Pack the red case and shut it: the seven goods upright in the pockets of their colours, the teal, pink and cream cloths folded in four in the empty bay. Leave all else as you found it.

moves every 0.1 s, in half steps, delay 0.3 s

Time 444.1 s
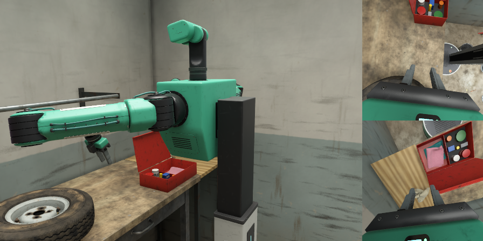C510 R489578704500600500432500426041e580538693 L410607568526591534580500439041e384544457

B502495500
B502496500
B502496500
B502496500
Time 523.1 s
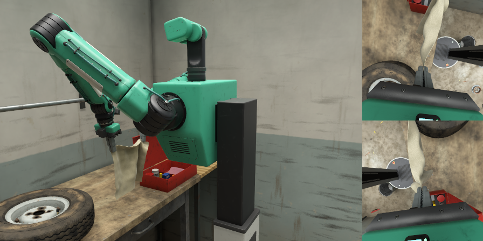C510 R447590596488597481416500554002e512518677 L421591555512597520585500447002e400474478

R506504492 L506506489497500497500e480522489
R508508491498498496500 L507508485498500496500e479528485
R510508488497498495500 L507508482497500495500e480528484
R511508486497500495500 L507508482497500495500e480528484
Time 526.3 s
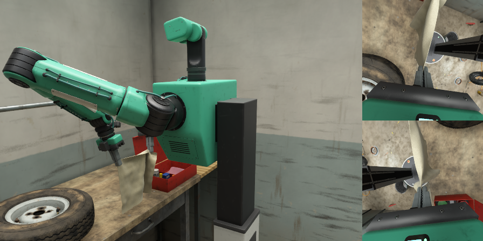C510 R458600584505595470417521552002e505526676 L431602539529595508583480448002e385499462

hold
hold
hold
hold
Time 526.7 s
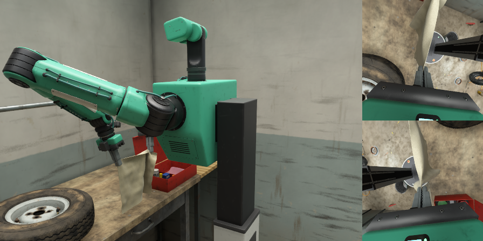C510 R458600584505595470417521552002e505526676 L431602539529595508583480448002e385499462

hold
hold
hold
hold
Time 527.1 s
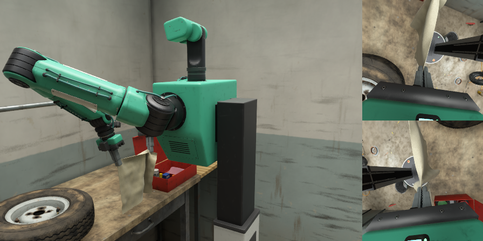C510 R458600584505595470417521552002e505526676 L431602539529595508583480448002e385499462

hold
hold
hold
hold
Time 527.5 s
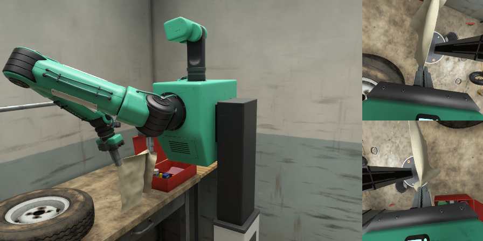C510 R458600584505595470417521552002e505526676 L431602539529595508583480448002e385499462

hold
hold
R509502495498500499500 L508504493500500497500
R516508490498500496500 L514508489497500495500e489528491
R523512485497500495500 L521512484496500492500e486544486
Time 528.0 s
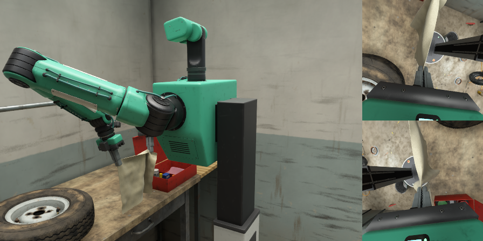C510 R458600584505595470417521552002e505526676 L431602539529595508583480448002e385499462

R525516482495500491500 L526516480495500491500e483552483
R525520482495500491500 L526520480495500491500e484556485
R523522485495500493500 L521522484496500492500e487556487
R519524489497500495500 L517524488495500493500e486556492
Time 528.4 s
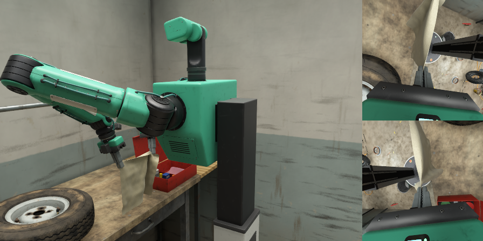C510 R461602582508595468418524552002e504527676 L433604537532594506582476448002e384504460

R513524493497500495500 L513526490497500495500e489556491
R508526496497500495500 L508526493498500496500e492552491
R503528500498500496500 L503526497497500497500e493538502
R491524505 L492524504
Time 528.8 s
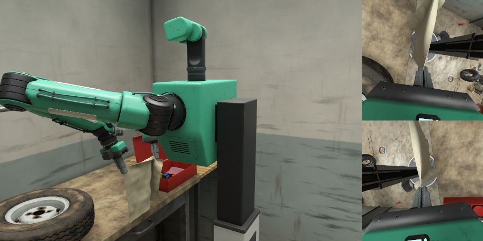C510 R466608579513593465419531551002e503531676 L438609534538592503580468449002e381516458

R483520512500500503500 L482520513502500501500
R476516517502500504500 L475514518502500504500
R475512518503500505500 L473512517502500504500
R471514520 L469514519503500505500
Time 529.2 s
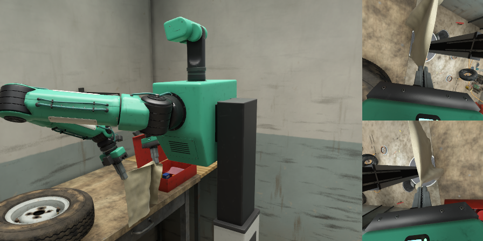C510 R464614579515592464420533550002e502536675 L437615534540592502579466449002e379524457

R467516522503500503500e491502495 L467516522503498505500
R467518522503500505500e491500495 L467518522503500505500e496504515
R467518522503500505500 L465518521e496504520
R468518523503500505500 L467516522502500504500
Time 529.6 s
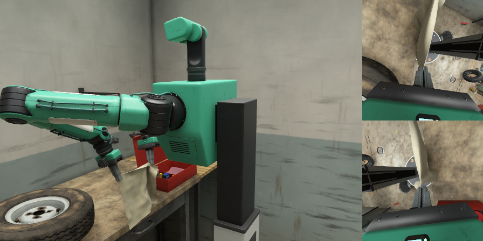C510 R459617583513593465419530551002e502537675 L431618538537593503580469449002e379526459

R468518523503500505500 L467518522503498505500
R468516523503500505500 L467518522503500505500
R467518522503500505500 L467518522503500505500
R467518522503500505500 L467516522503500505500
